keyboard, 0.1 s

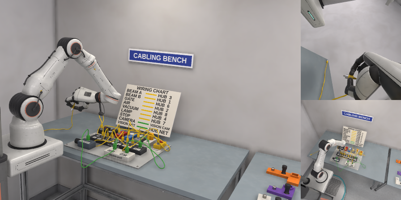R -464 485 1791, -59 61 53, -80 -53 -28, 0, tips 25 51 154, 28 80 156, 9 64 89, -15 61 79, -32 60 72. Base. Camera 671, 1 22 97, 100 -6 0

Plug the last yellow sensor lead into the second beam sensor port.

> d8 r7 w4 i4 e5 j1
